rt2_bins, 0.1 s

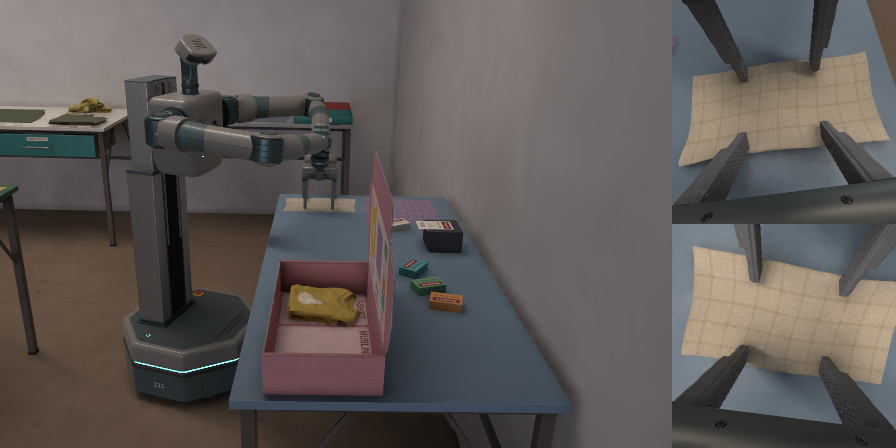R 555 63 23, -4 11 -99, 94 33 0, 94. L 525 164 28, 16 -46 -87, -94 -33 0, 94. Base. Camera 1259 -2016 752, -27 90 -34, 95 30 3

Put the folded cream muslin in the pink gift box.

0 128 128 127 128 128 128 67 128 128 127 128 128 128 67 128 128 128
